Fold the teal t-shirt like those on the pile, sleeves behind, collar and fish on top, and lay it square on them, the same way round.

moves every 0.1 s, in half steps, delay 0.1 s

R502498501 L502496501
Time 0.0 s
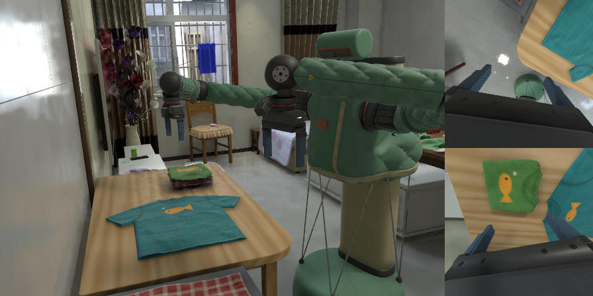C514 R449574591500600500553500415110e468536714 L536565461500600500447500585110e659529439

L499496502500502500500
R499498497500498500500 L496498502500504500500
R497498493500494500500 L486498503500508500500
R495498487500490500494 L477498501500512500495
R492498480500488500500 L468498500500518500500
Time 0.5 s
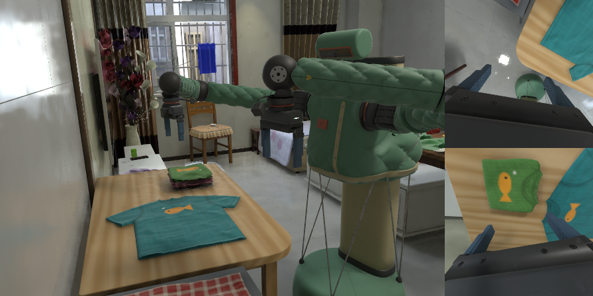C514 R448574589500600500555500417104e468536713 L534565461500600500450500587105e658529439

R491500474500484500496 L461500500500522500495
R490500469499480502500 L453502502500528500500
R487502462499476502495 L443504502499532502496
R487506459500474500500 L438506501499536502500e428498509
R485510458500472500495 L435510499499538502495e424498511
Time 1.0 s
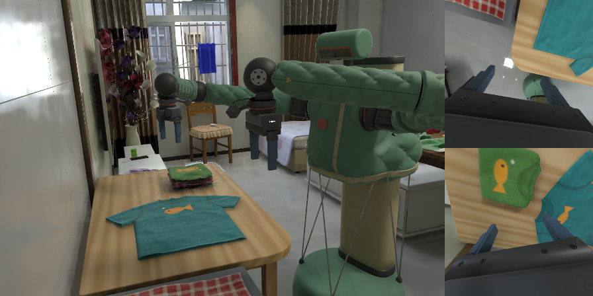C514 R445575581500600500569500428095e466536706 L522566461500600500472500596096e647529439

R487512459500472500500 L435514499500540500500
R487514459500472500496 L437516500500540500496
R488516460499472502500 L438518501499538502500
R487518462499472502495e491512453 L440520500499538502495
R489518463499472502500e492510451 L441524501499540502500
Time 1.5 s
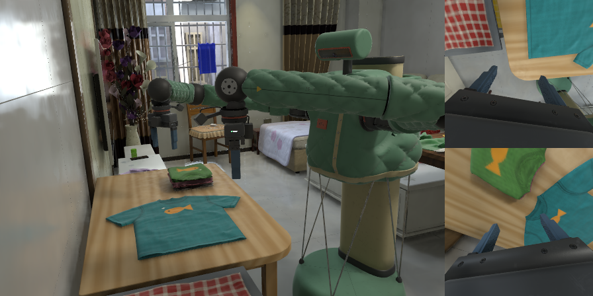C514 R441579570500600500585500447081e464538695 L504571460500600500507500600082e631529442

R488522465500472500495e492514451 L441526501499540502495
R488524465500472500500e493516449 L444530500499538502500
R488526465500472500495 L442530499500538500496
R489526466499472502500 L446532501500538500500e432522521
R489528466499472502495 L446534501499540502495e434518522
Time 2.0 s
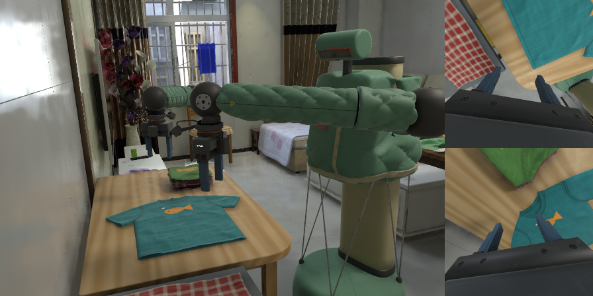C514 R437586560500600501596500471071e462540685 L489579460501600501542499591073e617533445

R490530469500472500500 L447534500499540502500
R492532470500470500496 L447538500499540502496
R490532469500472500500 L450542499499538502500
R492532470499472502495 L450542502499538502495
R490534472499472502500 L451544500500538500500
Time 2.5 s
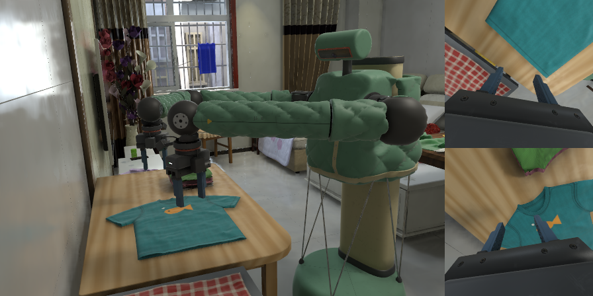C514 R434595551500600501600500496057e461544676 L475590459500600500571500570059e603538450

R492536473498472499497 L451544500500540500496e434530532
R493538471500474500500 L453546502499538502500
R493542475500476500500 L456546501499536502497
R496546478500480500500e501528460 L461550500499530502500
R495546482499486502496 L468554500499522502500
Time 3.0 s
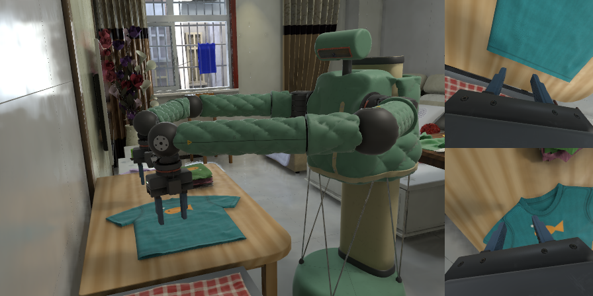C514 R432606544500600500598499520054e461550668 L462603459500600500591500542052e591544456

R497540486499488502500 L476552500499516502500
R497534491500490500500 L480544501500512500500
R498522492500492500500 L487532501500510500500
R501514496 L493520500500506500497
R503506499 L497508501499504502497
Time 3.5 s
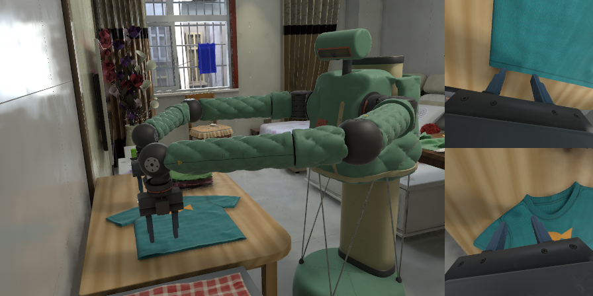C514 R431616541500600500596500529050e461554664 L456615459500600500595500530052e584551460

R502500501 L501500503499502502497
hold
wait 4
L502496501
R503494502 L502494501
L503492502
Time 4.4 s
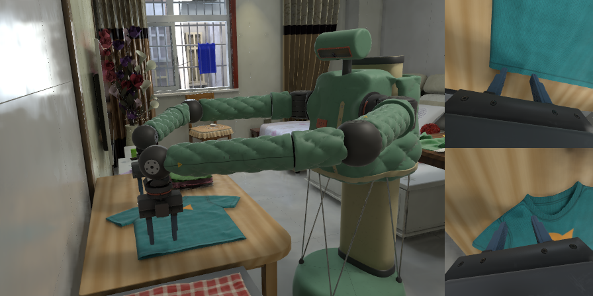C514 R431616541500600500596500529050e461555664 L456616459500600500596500529049e584552460

R503494502
hold
hold
hold
R502500501 L502500501
R502502501 L502504501
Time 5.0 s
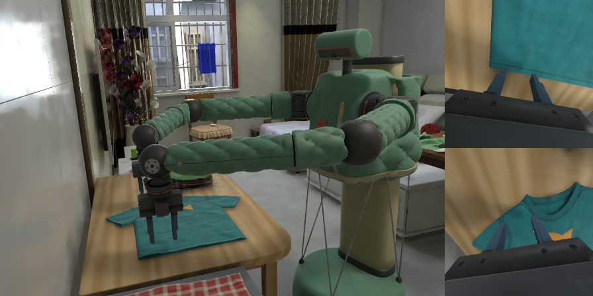C514 R431616541500600500596500529050e461555664 L456616459500600500596500529049e584552460

R502508501 L502508501
R502512501 L502512501
R502516501 L502514501e477514516
R501516503 L502516501e478514514
R501516503 L502514501
